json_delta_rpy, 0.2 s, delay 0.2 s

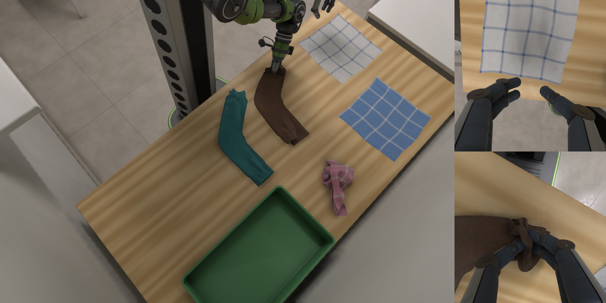R 262 79 801, -1 2 -100, -25 97 2, 0, tips 0 -12 145, 12 4 147, -12 5 146. L 321 332 904, 21 1 -98, -28 -96 -7, 30, tips 0 24 145, 12 -23 146, -12 -23 146. Base. Camera 441 -624 1750, -16 29 -94, 86 51 1

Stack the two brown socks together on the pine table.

{"right": {"position": {"x": -0.3, "y": -2.3, "z": 6.5}, "rotation": {"roll": 6.1, "pitch": 1.9, "yaw": 0.1}}}
